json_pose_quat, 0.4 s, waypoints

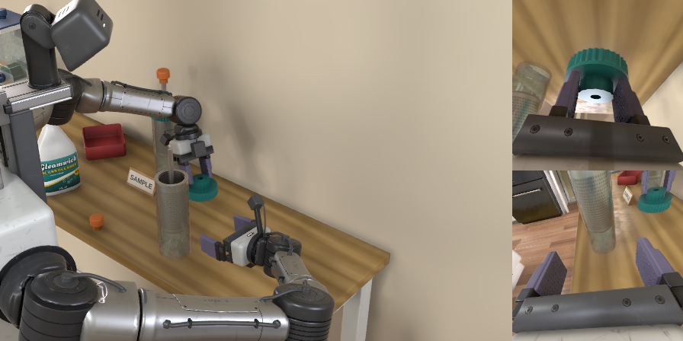R 532 52 128, -15 98 -14, 99 15 -1, 94. L 657 330 100, -2 -32 -95, 100 -6 0, 45. Base. Camera -242 -1008 1061, 55 67 -51, 78 -63 1
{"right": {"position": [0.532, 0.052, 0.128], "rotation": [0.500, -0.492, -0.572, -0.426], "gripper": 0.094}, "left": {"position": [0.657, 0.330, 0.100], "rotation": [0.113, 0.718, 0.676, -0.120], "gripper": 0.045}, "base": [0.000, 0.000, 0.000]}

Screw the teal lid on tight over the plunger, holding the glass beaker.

{"right": {"position": [0.517, 0.142, 0.111], "rotation": [0.499, -0.493, -0.571, -0.426]}, "left": {"position": [0.636, 0.316, 0.218], "rotation": [0.121, 0.675, 0.719, -0.113], "gripper": 0.039}}
